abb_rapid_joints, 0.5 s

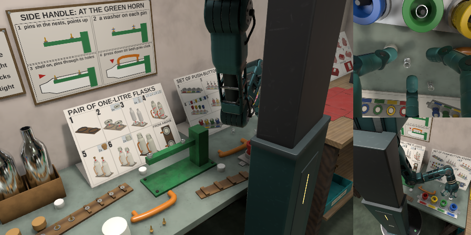R joints 76 12 104 -29 -87 -138, 128 -403 843, 0 0 -100, 56 83 0, 46, tips 0 -32 152, 27 15 152, -26 15 152. Torso joints 684. Base. Camera -327 627 1391, 63 -64 -44, -73 -68 -5
MoveAbsJ [75.7,11.7,104.0,-28.8,-86.9,-137.8], vmax, fine, tool0;
g_MoveTo 45.6;
Set_thumb [0.0,-32.1,151.9];
Set_index [26.5,15.3,151.9];
Set_middle [-26.5,15.3,151.9];
Set_torso [684.1];
Set_base [0.0,0.0,0.0];

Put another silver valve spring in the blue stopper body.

MoveAbsJ [68.1,15.2,89.7,-30.9,-79.1,-129.2], vmax, fine, tool0;
g_MoveTo 33.4;
Set_thumb [0.0,-26.3,150.8];
Set_index [19.1,11.5,150.5];
Set_middle [-19.1,11.5,150.5];
Set_base [-0.1,0.0,0.0];
